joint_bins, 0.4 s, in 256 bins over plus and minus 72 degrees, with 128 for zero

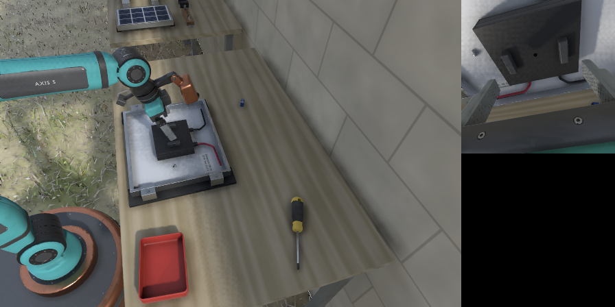R joints 5 -15 116 -5 62 17, 560 -64 89, 30 -11 -95, 34 94 0, 110. Camera 293 -721 734, 41 52 -75, 80 -60 3

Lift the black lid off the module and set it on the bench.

128 129 133 128 123 129 255
